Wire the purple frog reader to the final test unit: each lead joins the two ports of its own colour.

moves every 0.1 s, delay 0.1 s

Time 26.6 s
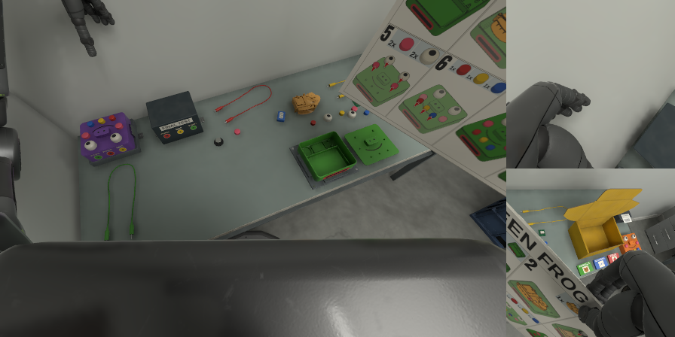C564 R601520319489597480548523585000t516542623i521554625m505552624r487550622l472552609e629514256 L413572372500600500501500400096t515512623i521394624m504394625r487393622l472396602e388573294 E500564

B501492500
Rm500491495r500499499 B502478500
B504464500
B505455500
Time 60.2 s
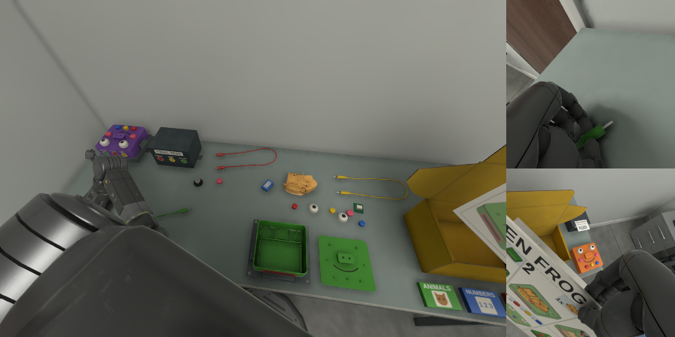C552 R629523254480597489585522548000t515541624i521553625m503551624r488550622l473551608e622517185 L367667337484598514566500575001t517465605i519443608m507455563r490459557l478459551e441628289 E530552

L493473511502510501500
L488467516502515501500
L483461523503521502500
L480462528503526503500e474494497
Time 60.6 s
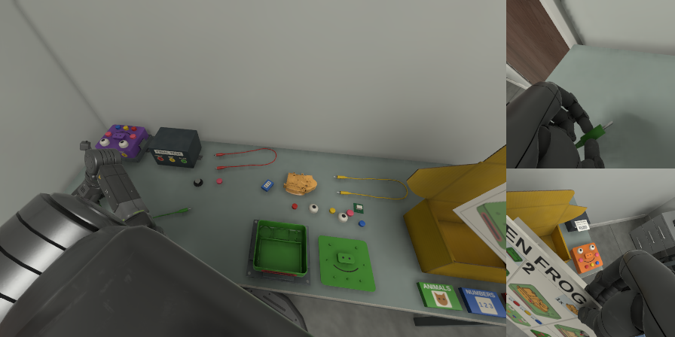C552 R629523254480597489585523548000t515541624i521553625m503551624r488550622l473551608e622517185 L364657341485597517574500567001t517465606i519443608m507455563r490457556l478459551e438628289 E530552

L479468534504529503500e471493496
L478479538505531502500
L480494541505531501500t501495497i501507496
L482507540505530501500t502493497i502508496
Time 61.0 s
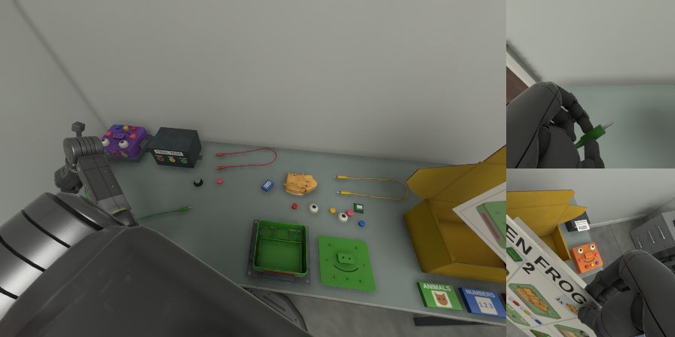C552 R629523254480597489585522548000t515541624i521553625m503551624r488550622l473551608e622517185 L356645353490596527594500535001t517465606i519443608m507455563r490457556l478459551e428625288 E530552

L485516537505527501500t502492496i502509495
L488520531505521501500t501490495i502510494
L492518523503515501500t501489494i501511493
L495513516502510500500i502512493
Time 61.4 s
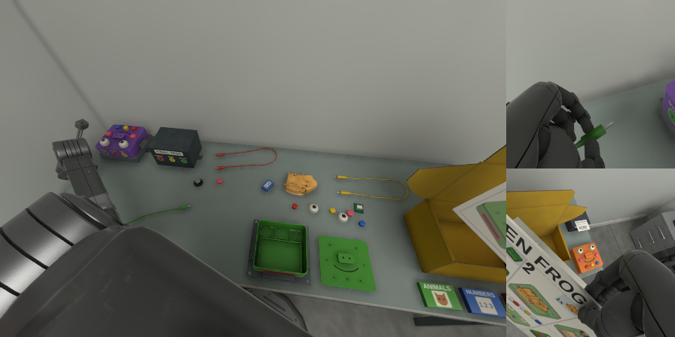C552 R629523254480597489585522548000t515541624i521553625m503551624r488550622l473551608e622517185 L351649368500594534600500500001t518465605i519444607m507455563r490457556l478459551e420622288 E530552

L498507508501505500500t503487494i500513492
L500502503501502500500t503489495i497511494
Lt503493498i500508497
L501500500t502495498i500506497
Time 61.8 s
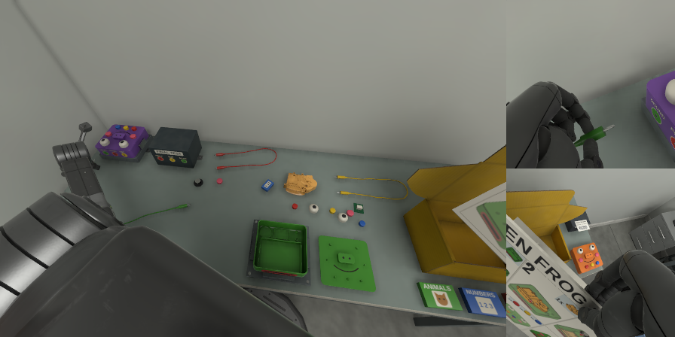C552 R629523254481597489585522548000t515541624i521553625m503551624r488550622l473551608e622517185 L349653372503593535600500491000t517465605i520445608m507455563r490457556l478459551e418620289 E530552

Lt503495498
Lt502494497
hold
hold
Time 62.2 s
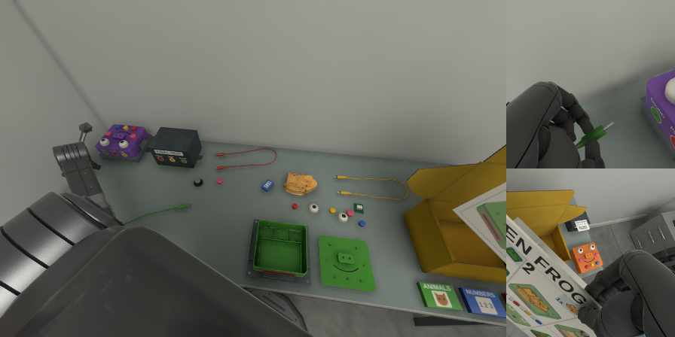C552 R629523254481597489585522548000t515541624i521553625m503551624r488550622l473551608e622517185 L349653372503593536600500491001t518466606i519444608m507455563r490457556l478459551e418621288 E530552

hold
L501501504498501500500
L501503509496503501500
L501506516492506501500
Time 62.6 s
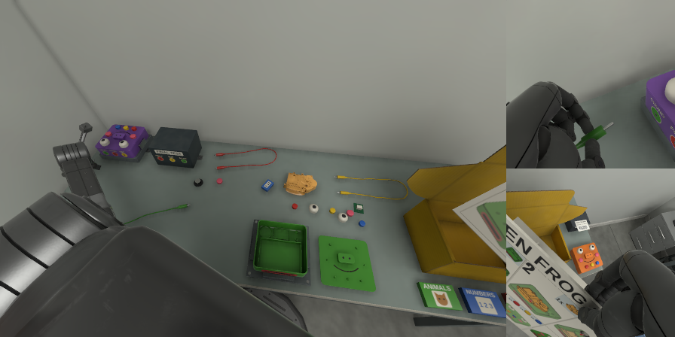C552 R629523254481597489585522548000t515541624i521553625m503551624r488550622l473551608e622517185 L349653372503594535600500490001t518466606i519444608m507455563r490457556l478459551e418620289 E530552

L501508521490508502500
L500507524490508502500
L501506522492507502500
L501503516495504501500
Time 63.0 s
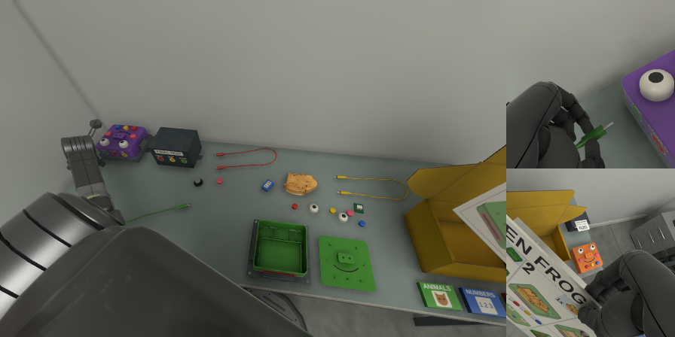C552 R629523254481597489585522548000t515541624i521553625m503551624r488550622l473551608e622517185 L350656379504597524598500481001t518466606i519444608m507455563r490457556l478459551e415616296 E530552

Rr500498499 L501501510
L501499505499500500500
hold
hold
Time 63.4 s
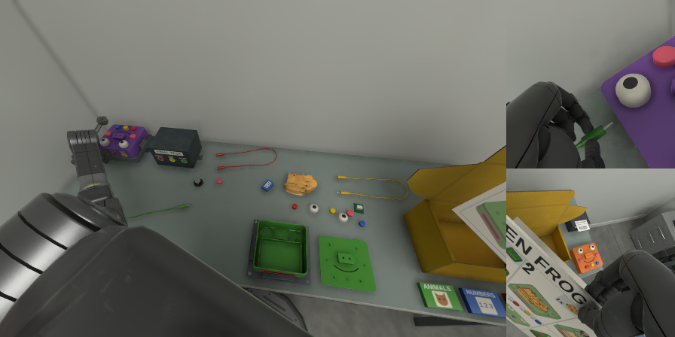C552 R629523254481597489585522548000t515541624i521553625m503552624r487550622l473551608e622517185 L350657383504598519598500478001t518466606i519444608m507455563r490457556l478459551e413612301 E530552

hold
L500498501
L500498502
L500498504
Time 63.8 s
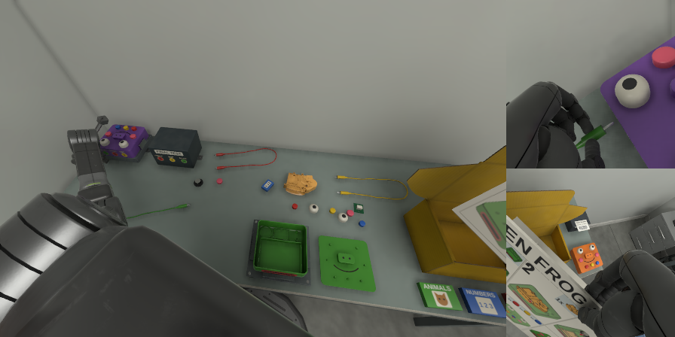C552 R629523254481597489585522548000t515541624i521553625m503552624r487550622l473551608e622517185 L350657383504598519598500478001t518466606i519444608m507455563r490457556l478459551e413612301 E530552

L501499506
L501499507
L501499506
hold
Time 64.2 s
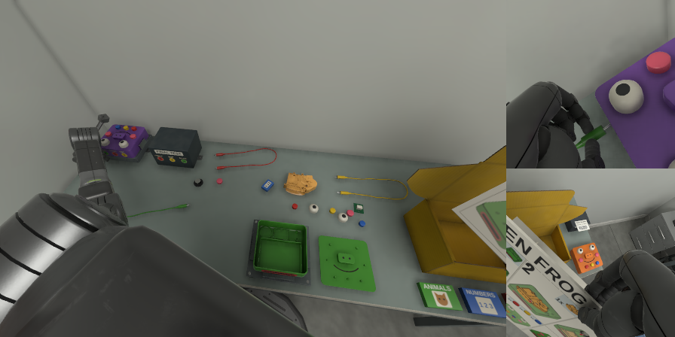C552 R629523254481597489585522548000t515541624i521553625m503552624r487550622l473551608e622517185 L350657385504598518598500478001t518466606i519444608m507455563r490457556l478459551e413611303 E530552

Li502508495
Lt502492497i502509495
Lt502491496i502510494
Lt502489495i502511493
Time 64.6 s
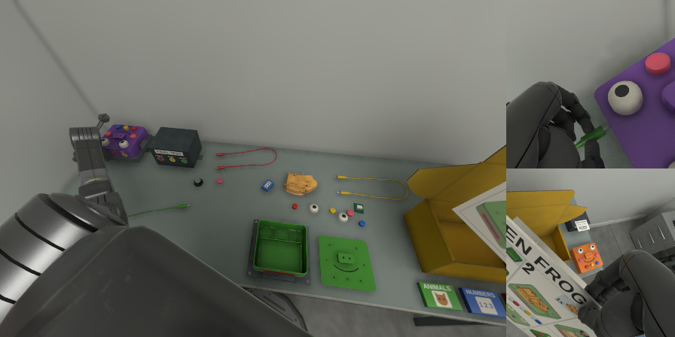C552 R629523254481597489585522548000t515541624i521553625m503552624r487550622l473551608e622517185 L350657386504598519598500478001t517466606i519444608m507455563r490457556l478459551e413611304 E530552

L501499503t503482490i503517488m500500501
L501499506t504476484i505522482
L502498508
L504498509t505476485i506523482m500500499
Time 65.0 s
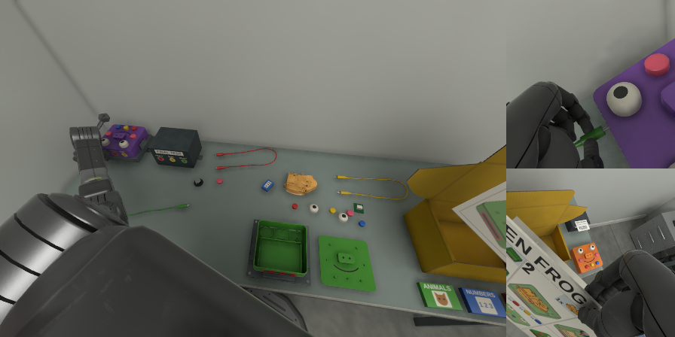C552 R629523254481597489585522548000t515541624i521553625m503552624r487550622l473551608e622517185 L350657387504598518598500478000t517464605i519445608m507455564r490457556l478459551e413610304 E530552

L505498509
L505498509
L505498510
L506498511501501500500
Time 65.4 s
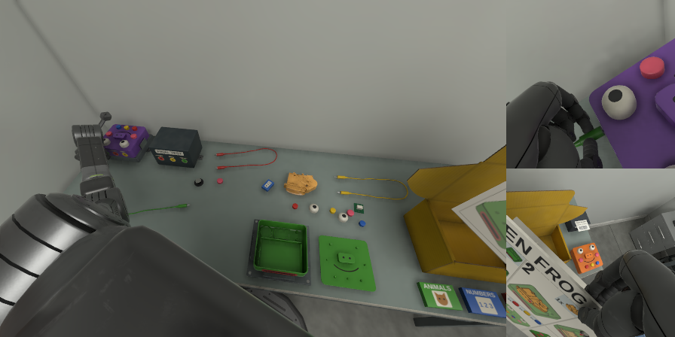C552 R629523254481597489585522548000t515541624i521553625m503552624r487550622l473551608e622517185 L351657388504598518598500478000t516464605i519444608m507455563r490457556l478459551e414609306 E530552

L507498512
L507498513t506477484i506524482
L507498514
hold
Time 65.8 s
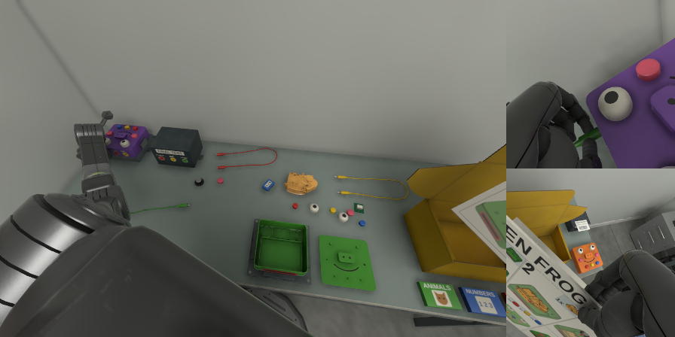C552 R629523254481597489585522548000t515541624i521553625m503552624r487550622l473551608e623517186 L352657390504598519598500478000t516463605i518444608m507455562r490457556l478459551e414609308 E530552

hold
hold
L504498506
L502498503
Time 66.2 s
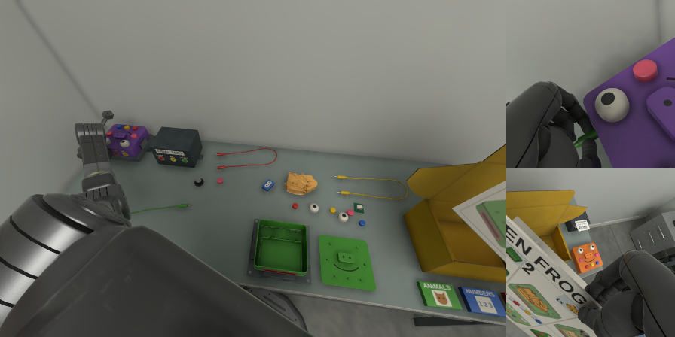C552 R629523254481597489585522548000t515541624i521553625m503552624r487550622l473551608e623517186 L352657391504598518598500479000t515463605i518444608m507455562r490457556l478459551e415608309 E530552

L501498501
L501498499
L501499500
Rt501529486m501491495 L501499500
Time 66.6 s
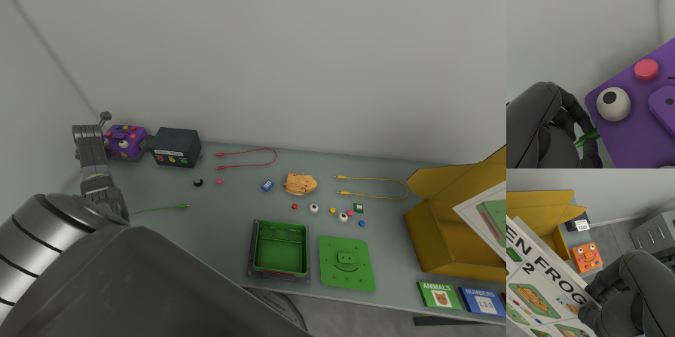C552 R629523254481597489585522548000t515541624i521553625m503552624r487550622l473551608e622517185 L351657388504598519598500478000t517464606i518444608m507455562r490457556l478459551e414609306 E530552

hold
hold
hold
L501499500
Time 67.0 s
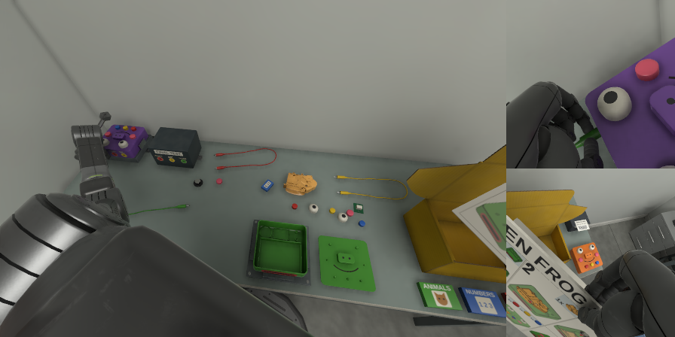C552 R629523254481597489585522548000t515541624i521553625m503551624r487550622l473551608e622517185 L350657388504598519598500478000t517464606i519444608m507455562r490457556l478459551e413609306 E530552

L501499499
L501499498
hold
hold
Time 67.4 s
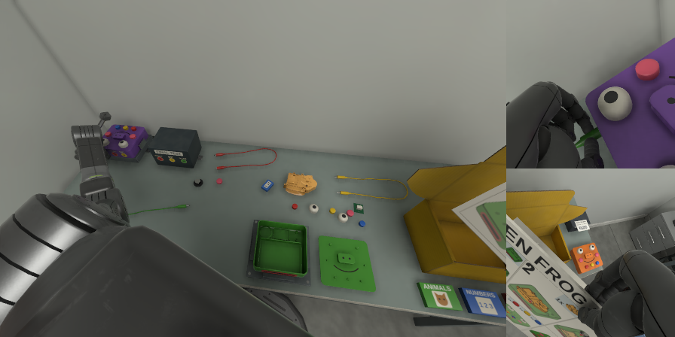C552 R629523254481597489585522548000t515541624i521553625m503551624r487550622l473551608e622517184 L350657388504598519597500478000t518464606i519444608m507455562r490457556l478459551e413609305 E530552

hold
L501499499t501487493i503513492
L501499500t499500500i500501500
Lt500501500i500499500
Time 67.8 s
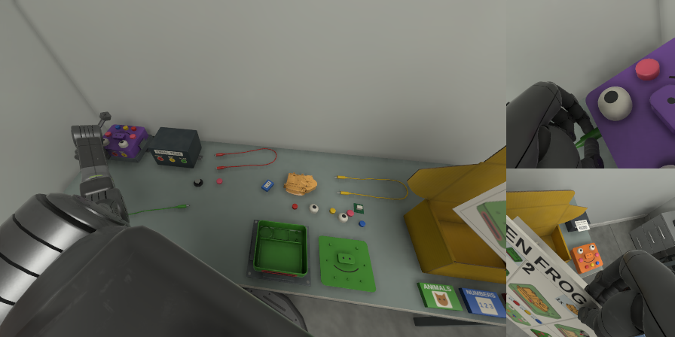C552 R629523254481597489585522548000t515541624i521553625m503551624r487550622l473551608e622517184 L350657388504598519597500478000t517464606i518444609m507455562r490457556l478459551e413609305 E530552

Lt501501500i500499500
Lt501502499i500499499
Lt500503500i500498499
Lt500507502i499493499m500501504r500502503l500500502
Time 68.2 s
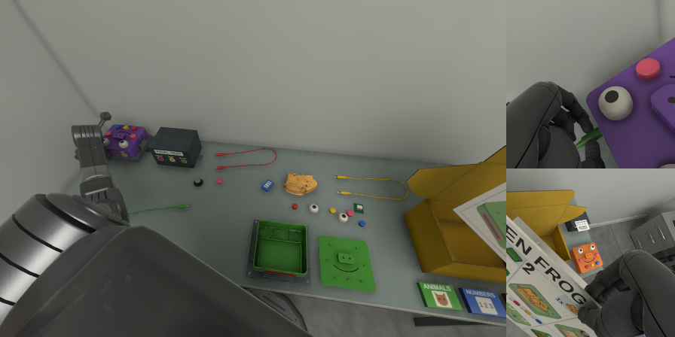C552 R629523254481597489585522548000t515541624i521553625m503551624r487550622l473551608e622517185 L350657388504598519597500478003t518466606i518442609m507455562r490457556l478459551e413609306 E530552

L500498500t500504500m500501506r500503504l500501503
L500495500t500501500i500496500m500500506r500502506l501502506
L501492499t500499499i500499500m499500506
L502487496500501500500m499500505l500500503
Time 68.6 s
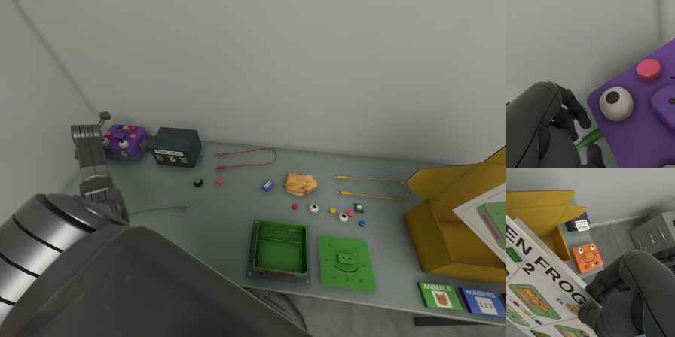C552 R629523254481597489585522548000t515541624i521553625m503551624r487550622l473551608e622517185 L350656388504598519597500477011t518471607i518435608m507456569r490460562l479460556e413609305 E530552

L506484493500502500500m500501504r500500502l500500502
L514481488500506500500m500500502r500500502l500500502
L524482482500510500500t500501500i500499500r500500502e502517471
L535484476500514500500m500500501r500500502
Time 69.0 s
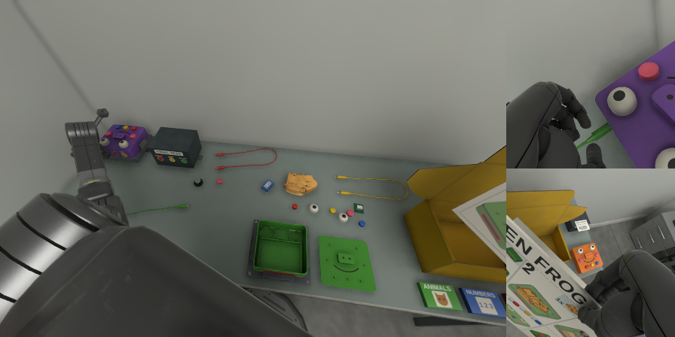C552 R629523254481597489585522548000t515541624i521553625m503551624r487550622l473551608e622517185 L354650385505598519596500473010t518471606i518435608m506457574r490460564l479461559e414612302 E530552

L544487471500518500500
L553491467500522499500
L557494465500524499500
L559497465500524499500
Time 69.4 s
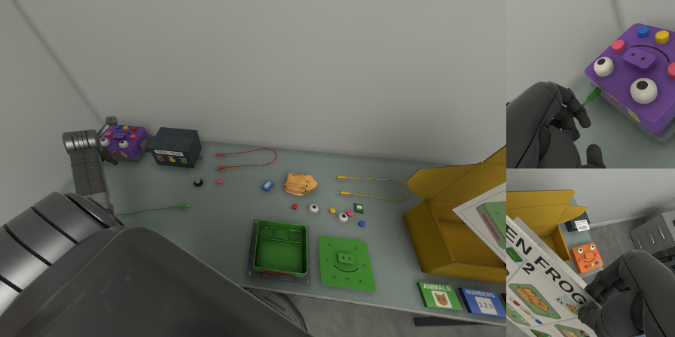C552 R629523254481597489585522548000t515541624i521553625m503551624r487550622l473551608e622518185 L371646373509598517587501450011t518472606i518434608m506457574r490460566l479460559e417621286 E530552

L559499465500524499500e509511449
L560500465500525499500
L559502465500525499500
L559505466500525499500
